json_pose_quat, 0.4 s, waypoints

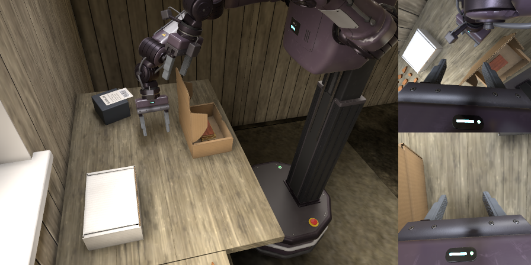R 631 3 864, -1 43 -90, 100 3 0, 72. L 556 24 1101, 34 1 -94, -75 -60 -28, 72. Base. Camera 686 805 1565, -19 -72 -67, -97 25 1
{"right": {"position": [0.631, 0.003, 0.864], "rotation": [0.157, -0.678, -0.701, -0.152], "gripper": 0.072}, "left": {"position": [0.556, 0.024, 1.101], "rotation": [0.082, -0.881, 0.441, -0.150], "gripper": 0.072}, "base": [0.000, 0.000, 0.000]}

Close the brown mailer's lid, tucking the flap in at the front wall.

{"right": {"position": [0.630, 0.005, 0.865]}, "left": {"position": [0.555, 0.026, 1.101], "rotation": [0.081, -0.881, 0.442, -0.152]}}
